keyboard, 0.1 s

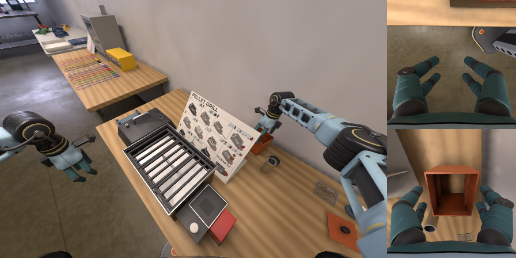R 368 544 467, -1 100 0, 85 1 53, 103, tips 18 -60 131, 19 60 131, -19 59 131, -19 -60 131. L -390 451 219, 0 100 0, 70 0 -72, 44, tips 19 30 131, 19 -30 131, -19 -30 131, -19 30 131. Base. Head 0 47. Camera 661, 0 73 68, 100 0 0

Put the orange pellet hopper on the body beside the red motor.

R> f1
